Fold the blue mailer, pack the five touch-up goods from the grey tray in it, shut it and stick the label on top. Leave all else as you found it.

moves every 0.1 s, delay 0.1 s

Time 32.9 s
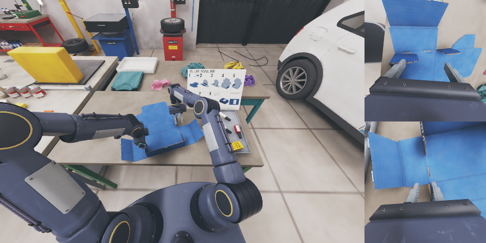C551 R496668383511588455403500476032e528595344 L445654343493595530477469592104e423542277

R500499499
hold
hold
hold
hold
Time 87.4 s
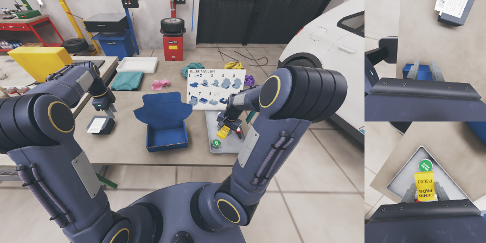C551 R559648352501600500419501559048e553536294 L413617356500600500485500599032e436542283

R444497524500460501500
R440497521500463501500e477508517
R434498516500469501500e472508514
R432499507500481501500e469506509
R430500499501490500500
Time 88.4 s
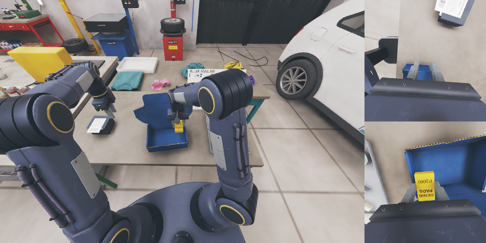C551 R493648361501600500400501491048e525543304 L413617356500600500485500599032e436542283

R430501494500496501500
R432501495500497501500
R444500495501497501500
R470500497
R492499498
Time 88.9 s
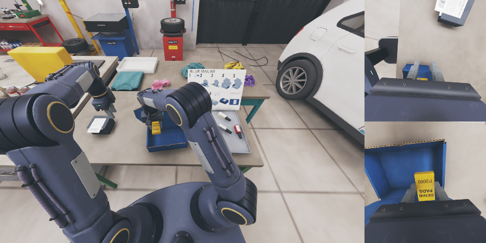C551 R461648358501600500401501485048e506552305 L413617356500600500485500599032e436542283

R502499500
hold
R503508501
R505525504
R506540505499500500500
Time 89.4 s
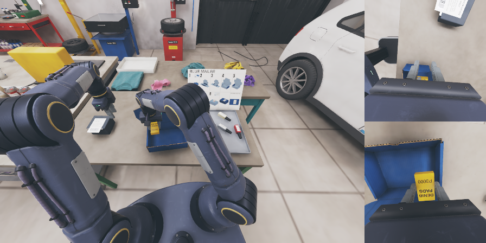C551 R460651359500600500401500485048e505553305 L413617356500600500485500599032e436542283

R504543503
R502539500
R501529498
R501519498501500501515
R501508499501500501507
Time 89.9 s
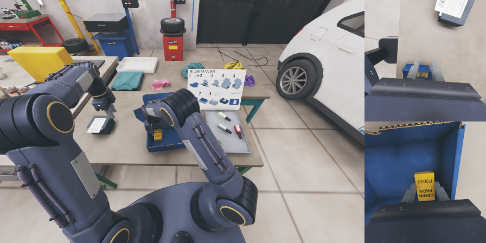C551 R461670360500600499401500485048e500562312 L413617356500600500485500599032e436542283

hold
hold
hold
hold
R500491499
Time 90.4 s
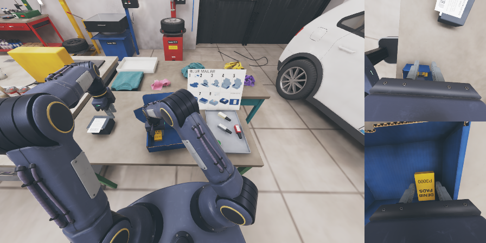C551 R461671360500600500401500485055e500562312 L413617356500600500485500599032e436542283

R500474500e503490492
R503457500500500500500
R507445500
R521449501500499500500
R542467503500497500500
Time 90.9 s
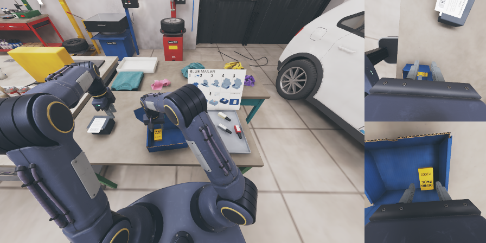C551 R463653360499600500401499485055e504555308 L413617356500600500485500599032e436542283

R561486504499495500500
R567497504499494500500
R569500504500495500500
R567501503500495499500
R568501504500495499519
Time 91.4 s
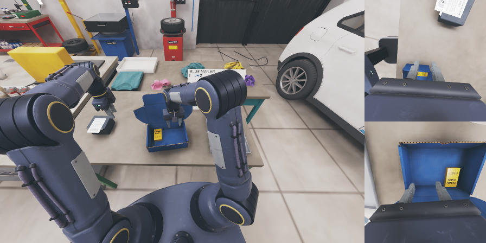C551 R493648362499600499403499477055e523545306 L413617356500600500485500599032e436542283

R567501504500495500500
R568501503500494500500
R568501502500492500500
R565502495500486499500e532496495
R560503484500476499500e533494488
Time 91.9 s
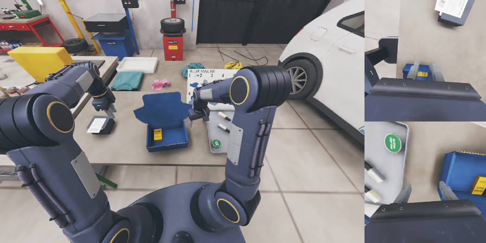C551 R528649364499600499406499465074e543541306 L413617356500600500485500599032e436542283

R551503474501468500500e534493483
R541503467500463500500
R536504464500460500500
R532504464500459500500
R526504470500467500500
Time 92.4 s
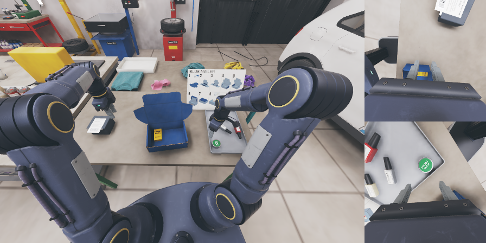C551 R551651350499600499443499418074e560537297 L413617356500600500485500599032e436542283

R514502483500481499500
hold
R499499499
hold
R500508499500500500503
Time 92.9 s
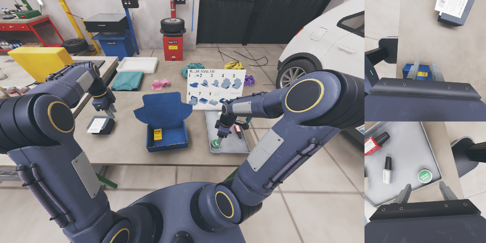C551 R556652344500600499464499407074e565537291 L413617356500600500485500599032e436542283

R500528499
R500541499500501500500
R500541499501501500495
R500533499
R500529498
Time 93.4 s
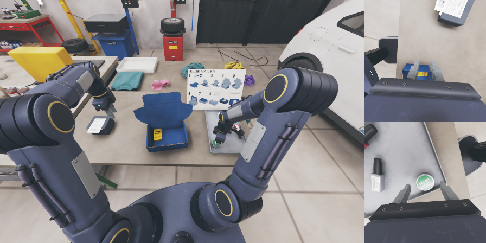C551 R556667344500600500463500407077e562541303 L413617356500600500485500599032e436542283

R500522499500500500469
R500511499
hold
hold
R500491499
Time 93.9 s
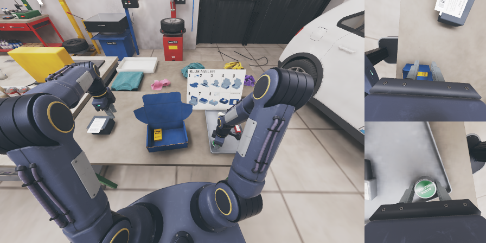C551 R556675344500600500463500407054e561545311 L413617356500600500485500599032e436542283

R500475499
R497458502500503500500
R493449506500509500500
R486452514500518500500
R478469523500529500500
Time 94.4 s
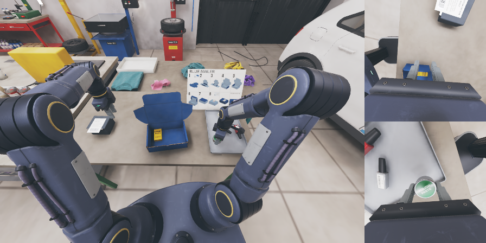C551 R554658346500600500456500410054e562539299 L413617356500600500485500599032e436542283

R472484530500537500500
R469493531500540500500e469506521
R464494528500539500500e465506519
R455495522500537500500
R445496511501531500500
